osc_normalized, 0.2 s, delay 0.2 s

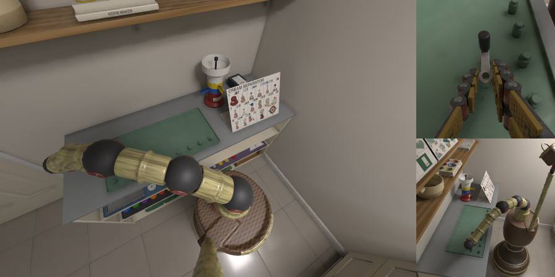R 581 294 59, -17 -73 -66, -97 23 0, 20. Base. Camera 31 153 816, 40 -35 -85, -66 -75 1

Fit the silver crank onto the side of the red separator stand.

[-0.009, -0.218, 0.138, 0.194, -0.041, 0.000, 1.00, 0.000, 0.000, 0.000]
